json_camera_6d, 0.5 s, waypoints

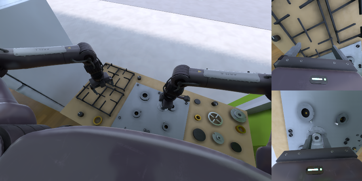R 182 98 615, 1 52 85, -19 84 -51, 33. L -216 -12 649, 0 53 85, 84 -46 28, 110. Base. Head 10 58. Camera 1532, 0 -52 -85
{"right": {"position": [0.182, 0.098, 0.615], "rotation": [0.982, 0.159, -0.103, -0.189, 0.838, -0.512], "gripper": 0.033}, "left": {"position": [-0.216, -0.012, 0.649], "rotation": [-0.544, -0.713, 0.442, 0.839, -0.463, 0.285], "gripper": 0.110}, "base": [0.000, 0.000, 0.000], "head": [0.174, 1.014]}

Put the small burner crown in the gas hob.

{"right": {"position": [0.041, 0.108, 0.610], "rotation": [0.950, 0.267, -0.161, -0.311, 0.811, -0.496], "gripper": 0.029}, "left": {"position": [-0.217, -0.012, 0.648], "rotation": [-0.544, -0.713, 0.442, 0.839, -0.464, 0.285], "gripper": 0.110}, "base": [0.000, 0.000, 0.000], "head": [0.175, 1.014]}
